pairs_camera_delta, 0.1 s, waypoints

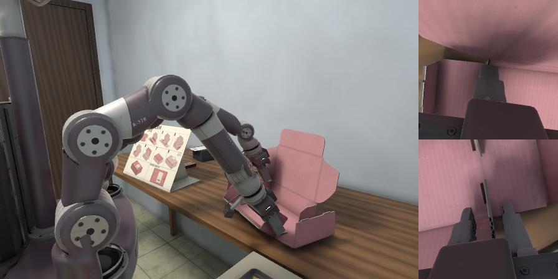R 193 255 727, 52 78 35, 35 18 -92, 36. L 226 152 979, 44 83 33, 35 18 -92, 0. Base. Camera 446, -3 -98 -20

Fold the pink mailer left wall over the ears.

R: position x=-1 y=+4 z=+1 rotation rx=+0.0 ry=+0.1 rz=+0.1 | L: position x=+1 y=+15 z=+4 rotation rx=-0.2 ry=-0.1 rz=+0.5 grip=+1 | base forward=-1 left=+0 turn_left=+0.0
